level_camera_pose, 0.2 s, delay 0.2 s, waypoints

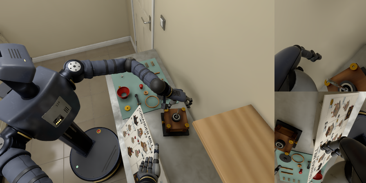R 26 645 146, 17 24 96, -10 97 -23, 96, tips 15 -12 123, 21 106 124, 4 106 125, -13 107 122, -28 104 102. L 182 770 427, 11 99 -1, -99 11 -2, 96, tips 15 12 123, 24 -101 126, 6 -106 125, -10 -40 66, -21 -39 60. Base. Camera 1019, -6 82 57, 100 7 0
R507661287517524596490597477096t500500500i500500500m500500500r500500500l500500500 L546692357511599499401511498096t500500500i500500500m500500500r500500500l500500500 B500500500

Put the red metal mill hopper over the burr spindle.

R506661287516524596491597477096 L541688360i500496498l501500499
